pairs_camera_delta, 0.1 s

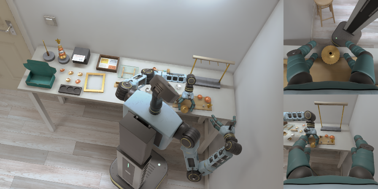R 496 152 1522, 1 -62 79, 100 6 4, 112, tips 19 -66 131, 19 66 131, -19 66 131, -19 -66 131. L 317 99 1816, -11 92 37, -99 -12 1, 70, tips 19 43 131, 19 -43 131, -19 -44 131, -19 44 131. Base. Camera 1608, 6 -53 -85

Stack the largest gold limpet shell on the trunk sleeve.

R: position x=+0 y=+0 z=+0 | L: position x=-1 y=+1 z=-2 rotation rx=-3.8 ry=-1.4 rz=-1.6 grip=+1 thumb thumb_x=+0 thumb_y=+1 thumb_z=+0 index index_x=+0 index_y=+0 index_z=+0 middle middle_x=+0 middle_y=+0 middle_z=+0 ring ring_x=+0 ring_y=+0 ring_z=+0 | base forward=+0 left=+0 turn_left=+0.0
